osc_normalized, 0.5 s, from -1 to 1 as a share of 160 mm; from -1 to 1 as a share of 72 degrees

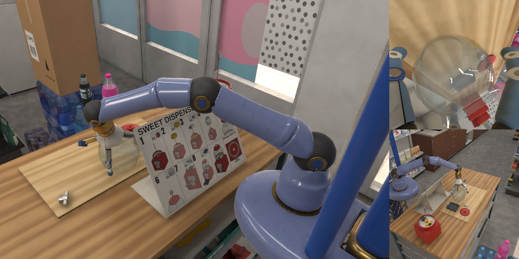R 647 242 83, 27 -39 -88, 51 -72 47, 142, tips 0 -96 138, 83 48 138, -83 48 138. Base. Camera -115 710 766, 54 -63 -56, -74 -68 5

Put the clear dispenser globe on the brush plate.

[0.003, -0.003, -0.011, 0.000, 0.000, 0.000, -1.00, 0.000, 0.070, 0.044, -0.052, -0.032, 0.039, 0.035, -0.023, 0.029, 0.000, 0.000, 0.000]
